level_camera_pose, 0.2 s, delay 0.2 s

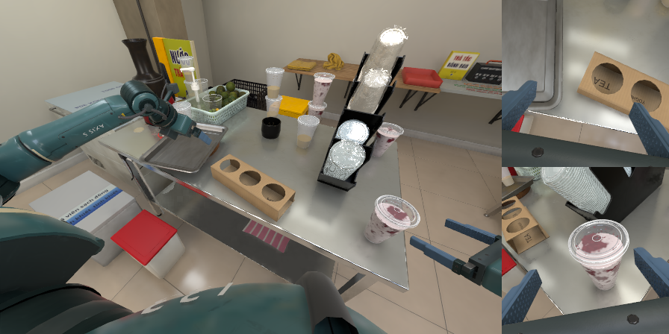R 420 385 201, -32 43 84, 93 -1 36, 110. L -192 323 512, 27 80 53, 89 1 -46, 110. Base. Head 18 42. Camera 574, 0 67 74, 100 0 0
R605596300468543584593499536110 L452581378527580553589501454110 B500500500 E500500

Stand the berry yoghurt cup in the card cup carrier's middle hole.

R610599300471543585594499533110
